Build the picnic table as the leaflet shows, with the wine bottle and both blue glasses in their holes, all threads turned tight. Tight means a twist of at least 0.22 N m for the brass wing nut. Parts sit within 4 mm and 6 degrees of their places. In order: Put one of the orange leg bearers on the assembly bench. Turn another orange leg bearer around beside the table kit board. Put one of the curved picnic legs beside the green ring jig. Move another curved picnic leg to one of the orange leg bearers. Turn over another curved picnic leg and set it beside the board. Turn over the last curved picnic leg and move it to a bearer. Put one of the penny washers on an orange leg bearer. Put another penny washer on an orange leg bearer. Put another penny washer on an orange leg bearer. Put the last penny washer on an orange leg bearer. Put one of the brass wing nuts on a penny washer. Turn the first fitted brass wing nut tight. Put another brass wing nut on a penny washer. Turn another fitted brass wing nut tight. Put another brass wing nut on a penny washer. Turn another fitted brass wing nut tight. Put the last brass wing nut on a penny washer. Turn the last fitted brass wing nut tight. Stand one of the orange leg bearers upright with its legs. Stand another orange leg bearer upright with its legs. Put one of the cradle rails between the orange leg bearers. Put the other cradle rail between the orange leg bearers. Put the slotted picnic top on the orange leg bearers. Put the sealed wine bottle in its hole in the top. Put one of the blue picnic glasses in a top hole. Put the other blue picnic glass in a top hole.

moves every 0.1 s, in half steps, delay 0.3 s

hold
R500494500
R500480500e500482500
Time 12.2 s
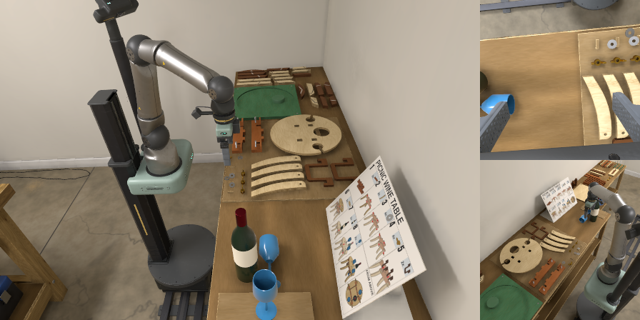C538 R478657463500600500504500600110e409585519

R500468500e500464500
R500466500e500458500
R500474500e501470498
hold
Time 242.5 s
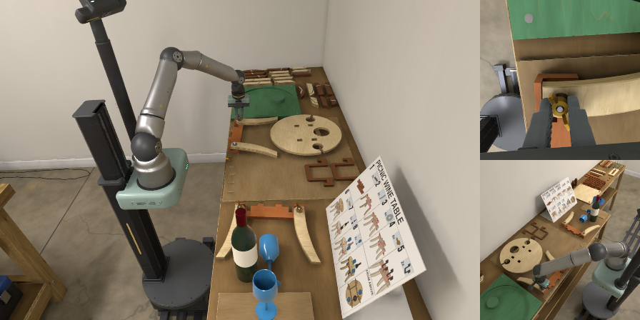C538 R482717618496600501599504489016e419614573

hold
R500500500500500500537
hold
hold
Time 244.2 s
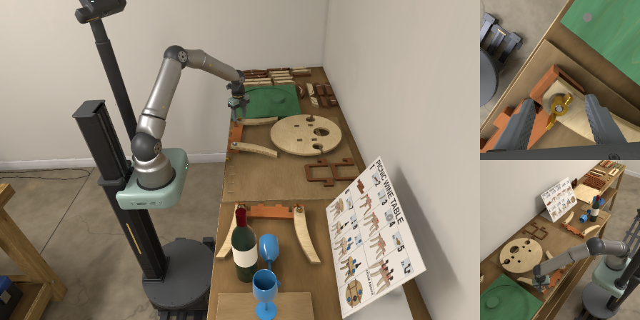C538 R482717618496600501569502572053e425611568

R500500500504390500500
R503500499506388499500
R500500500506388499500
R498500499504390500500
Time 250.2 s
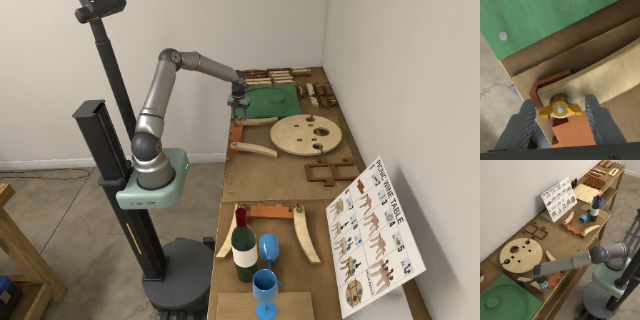C538 R482718618495600501592504462053e417616575

R500500500504392498500
R500500500504388500500
R501500498504390500500
R500500500504390500500
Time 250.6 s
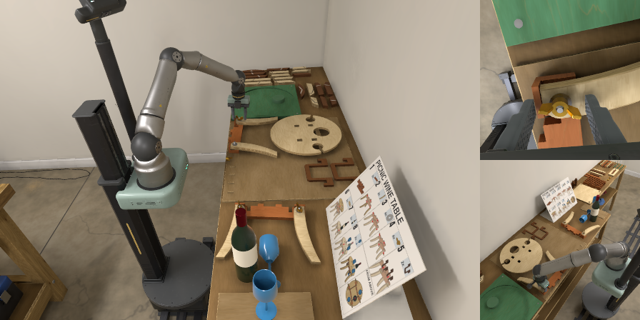C538 R482718618496600501600504495053e420614573

R499498502503390499500
R500500500503390499500
R500500500504388500500e522492481
R501500498504390500500
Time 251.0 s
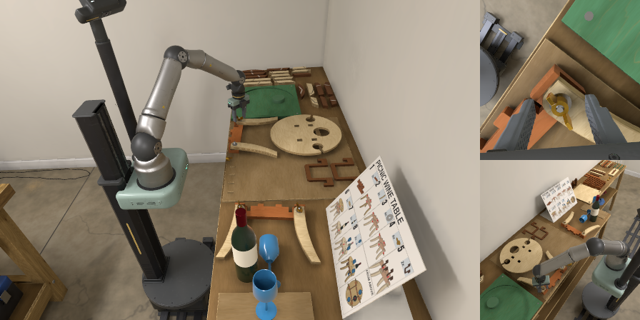C538 R482718618496600501576503564053e426611568

R500500500506390499500
R500500500504388500500
R500500500504388500500
R500500500504390500500
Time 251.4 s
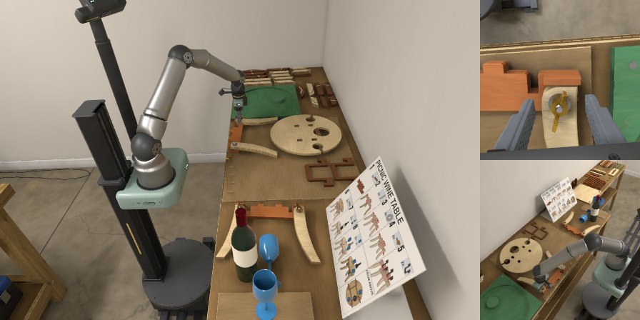C538 R482718618496600500502500600053e432609564

R500500500504390500500
R500500500504390500500
R500500500506390499500
R498500499506390499500e521502482
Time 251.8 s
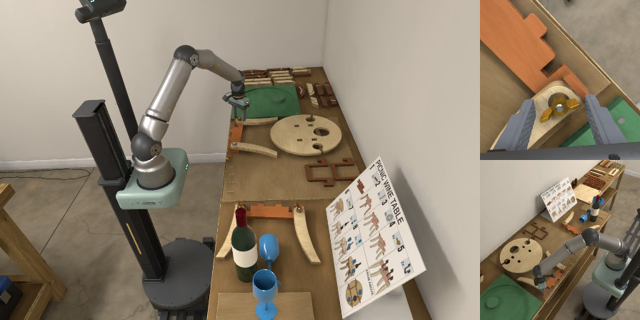C538 R482718618496600500426497567053e438609558

R500500500503390499500
R500500500503388499500
R501500498506390499500
R500500500506390499500
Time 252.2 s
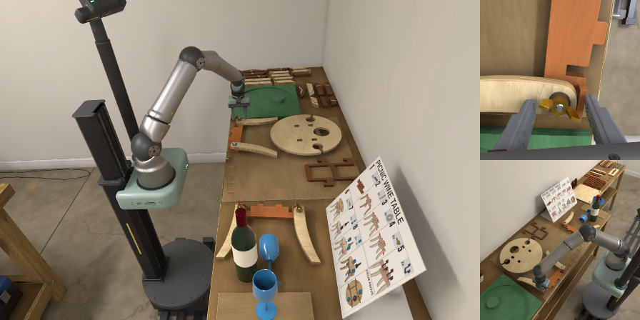C538 R482718618496600501402496478053e444609554

R499500502504390500500
R500502500504398500500
R501502498503436499500
R500500500500478500500
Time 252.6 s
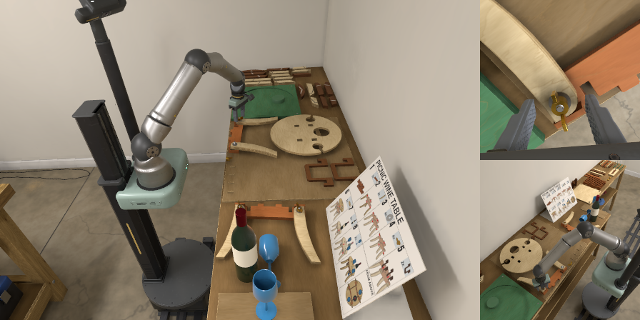C538 R482718618497600501443499418053e450610549

hold
hold
R500500500500498500460
R500498500500496500460
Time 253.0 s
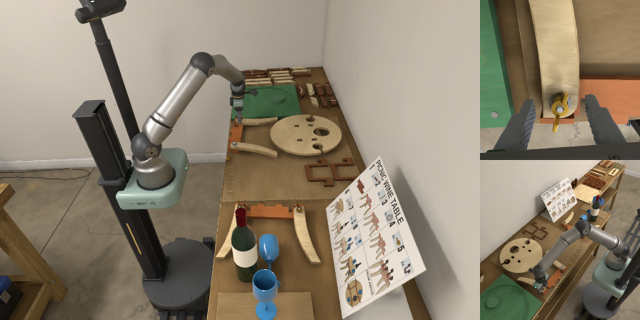C538 R482718618496600501500501400053e454612546

R500500500502498501465
R500500500500508500500
R500500500498548499500
R500500500497590501500
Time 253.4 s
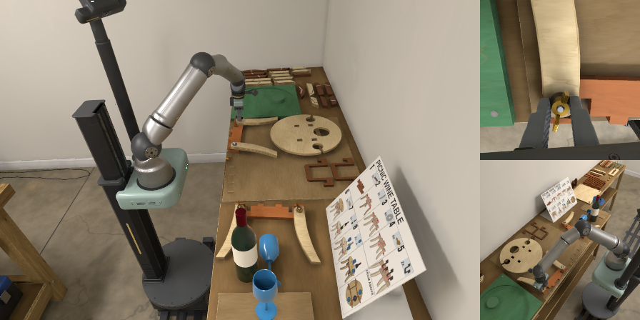C538 R482718618496600500502500400016e455612546

R500500500497608501500
R500500500496612500500
R500500500496612500500
R500500500494612501500
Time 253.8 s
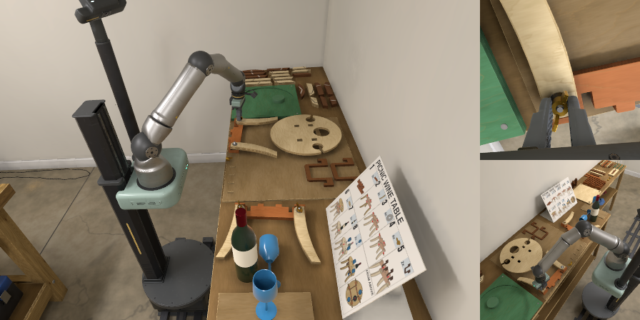C538 R482718618496600501467499406016e452611548

R500500500494610501500e467494526
R500500500496610500500
R500500500496612500500
R500500500497612501500
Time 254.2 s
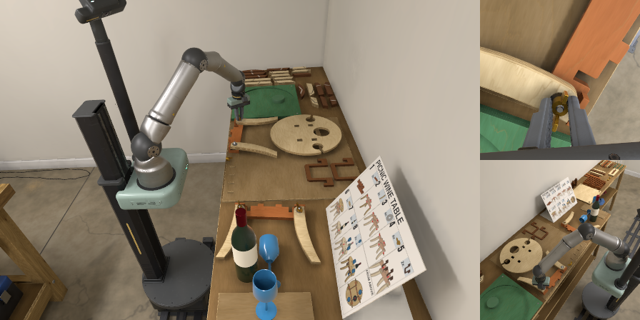C538 R482718618496600501407497464016e446609553

R500500500497610501500
R500500500494610501500
R500500500494612501500
R500500500496612500500
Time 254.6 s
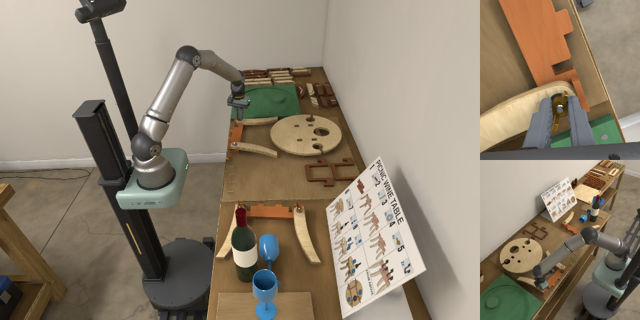C538 R482718618496600501411496546016e439609558

R498500499496610500500
R498500499496610500500e468506524
R500500500496612500500
R500500500497612501500
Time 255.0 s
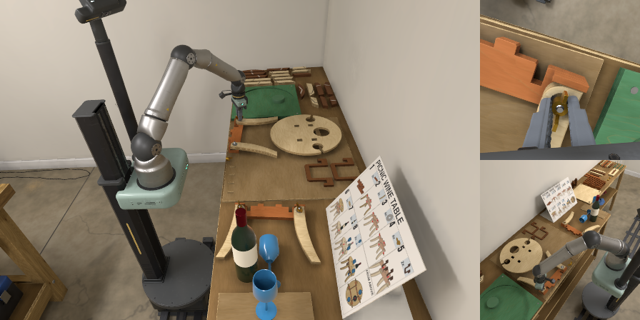C538 R482718618496600500476499597016e433609562

R500500500497610501500
R500500500496610500500
R500500500496612500500
R500500500497612501500e470514524
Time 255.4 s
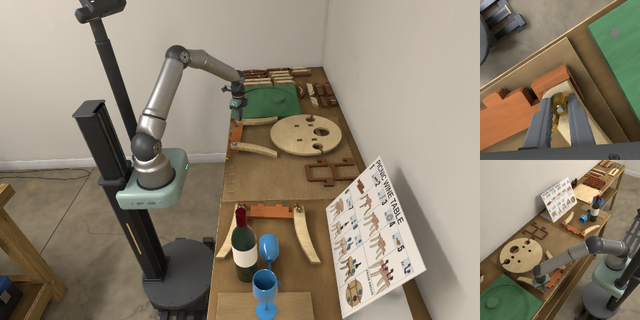C538 R482718618496600500558502582016e427611567

R500500500497612501500
R500500500496604500500
R500500500497564501500
hold
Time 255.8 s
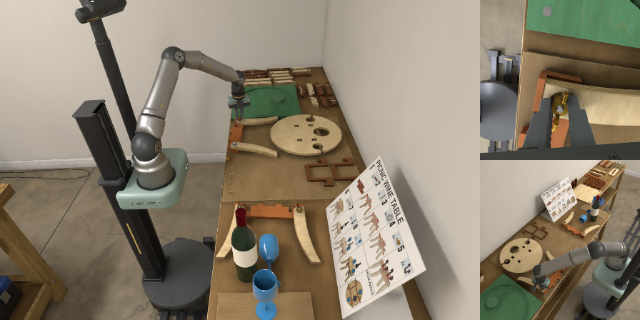C538 R482718618496600501599504511016e421613572

hold
hold
R500500500500500500537
hold
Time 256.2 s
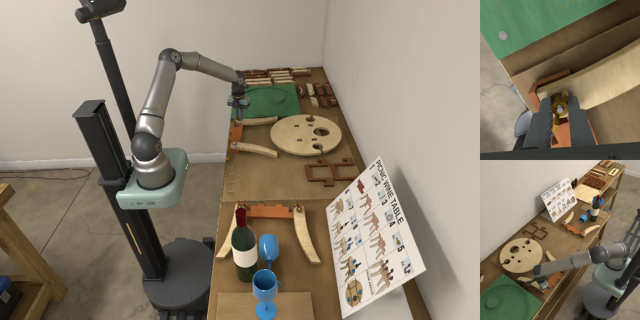C538 R482718618496600501592504461016e417616575

hold
hold
hold
hold
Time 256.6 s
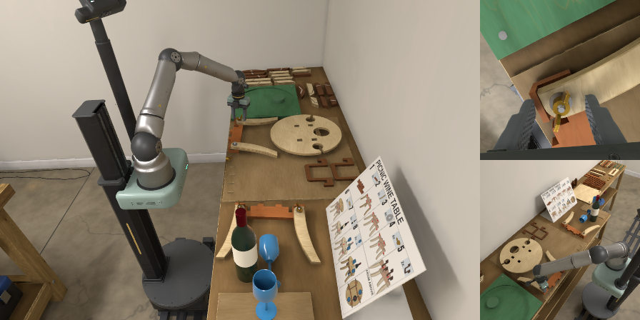C538 R482718618496600501592504461053e417616575

R500498500500474500500
R500498500503428499500
R502496501506396499500
R500496500506386499500
R500496500504384500500
R500498500503386499500e524490482
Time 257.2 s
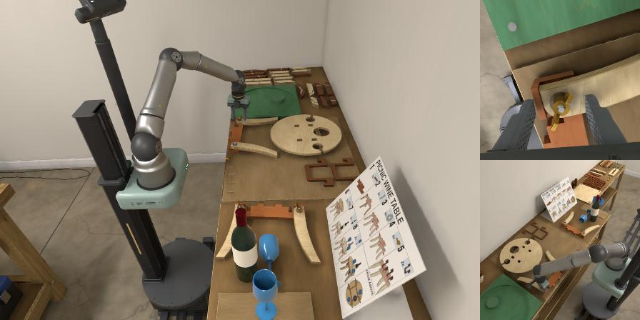C538 R482718618496600500599504486053e419614573

R502496501506386499500
R500496500504386500500
R501496498504386500500
R500496500504386500500
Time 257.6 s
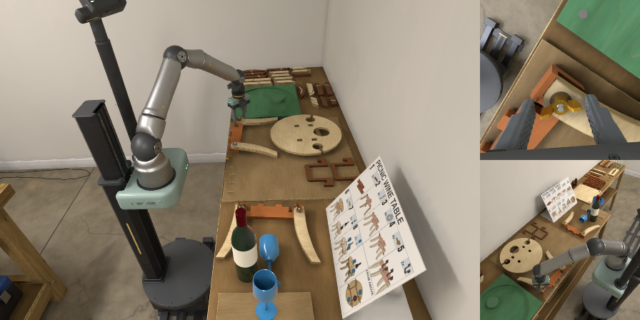C538 R482717618496600500581503559053e425611568

R500496500506386499500
R500498500506386499500
R500498500503386499500e521498482
R500498500503386499500
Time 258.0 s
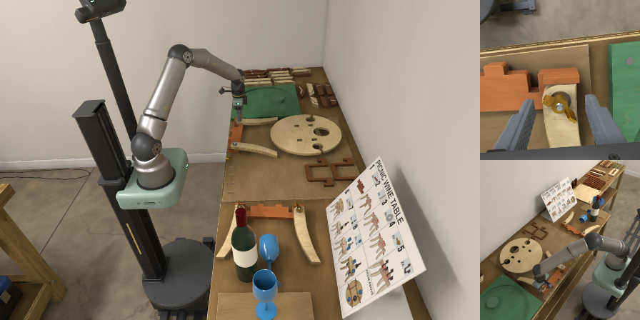C538 R482716618496600500506500600053e431609563

R500498500504386500500
R501498498504386500500
R500500500506386499500
R499500502506386499500
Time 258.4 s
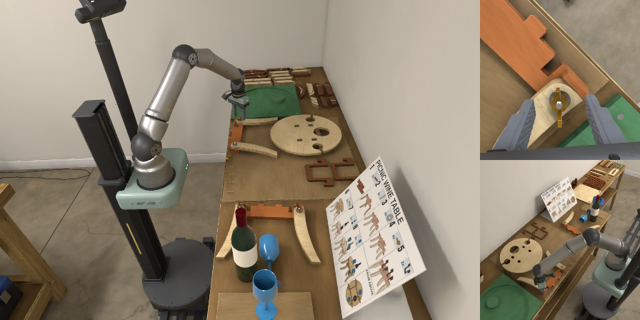C538 R482716618496600500420497560053e437608558

R500500500504386500500
R500502500504386500500
R500500500504384500500
R500500500506386499500e524506482
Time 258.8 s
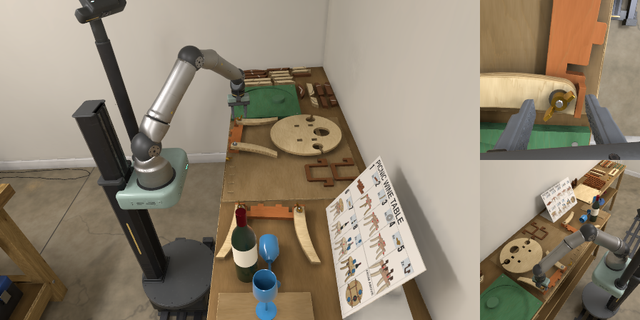C538 R482715618497600501401497488053e444608553

R500500500506386499500
R498500499504386500500
R501500498504386500500
R500502500506386499500
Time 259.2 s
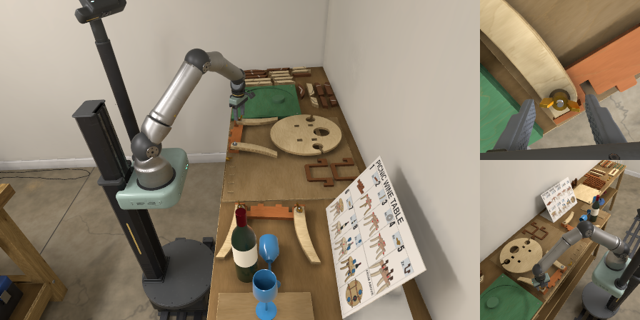C538 R482715618496600501456499410053e450610548

R499500502504412498500
R500500500503460499500
R500500500500490500500
hold
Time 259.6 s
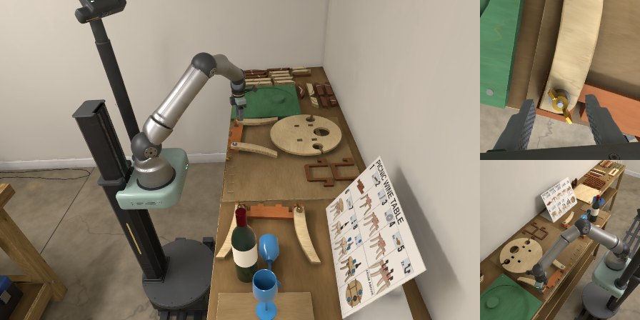C538 R482715618496600501541502409053e457613543

hold
R500500500501500506460
R502500501502500508460
R502500501501502506468
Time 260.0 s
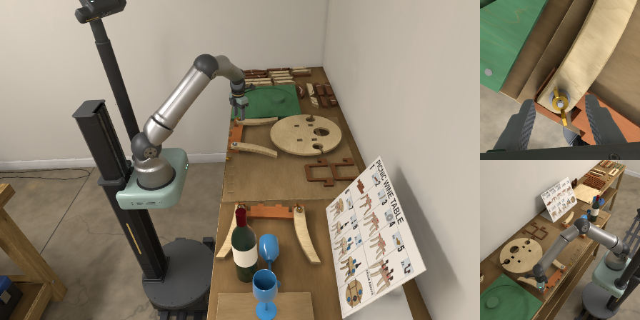C538 R482715618496600500557503418053e458613543

R500498500499508502500
R498500499497544501500
R500502500494586501500
R500500500492604502497
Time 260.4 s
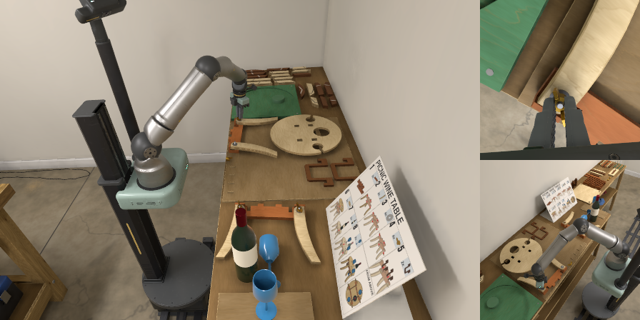C538 R482715618493600501557505418009e460615542

R500500500492606502509
R500500500493606500500
R500500500492606502500
R500500500492606502500
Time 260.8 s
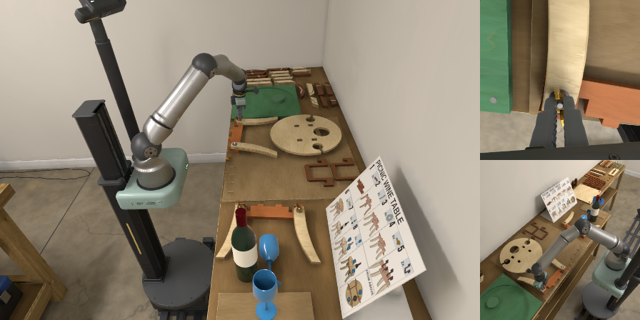C538 R482715618492600501506502400007e456612545

R500500500492606502500e467490526
R500500500492606502500
R500500500490606501500
R500506500492606497500
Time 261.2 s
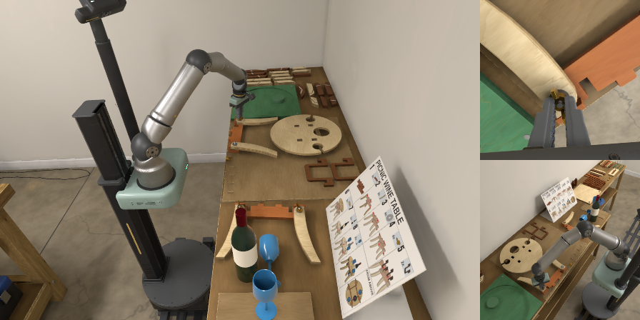C538 R482715618492600502439497421010e450610549

R497512501493606496500
R496516500493606496500
R497520501494606494500
R497526501496606495500
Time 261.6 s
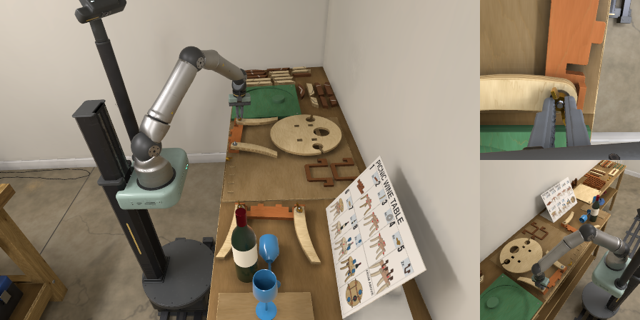C538 R482716618494600501400494500009e443608554

R500530500498602496500
R500530500498588499500
R500530500498574499500
R500530500499568502500
